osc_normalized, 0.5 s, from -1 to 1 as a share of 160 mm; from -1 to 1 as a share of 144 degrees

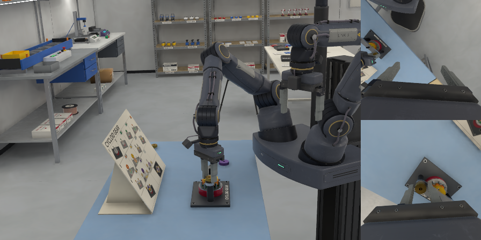R 482 70 102, 0 0 -100, 24 -97 0, 36. L 311 351 382, 0 0 -100, -31 95 0, 110. Base. Camera 1111 1427 775, -35 -89 -29, -92 38 -5

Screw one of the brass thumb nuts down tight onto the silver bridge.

[0.000, 0.002, -0.001, -0.002, 0.000, 0.047, 0.67, 0.000, 0.000, 0.000, 0.000, 0.000, 0.000, -1.00, 0.000, 0.000, 0.000]
